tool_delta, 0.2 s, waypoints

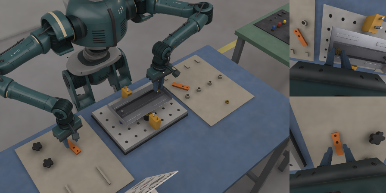R -277 1074 763, 1 100 1, -67 1 -74, 35. L 88 987 1010, -1 100 0, -78 -1 -62, 19. Base. Camera 1971, 2 72 69, 100 -3 0

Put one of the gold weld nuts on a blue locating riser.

R499500500500500501500 L499499526500500502481 B500500500
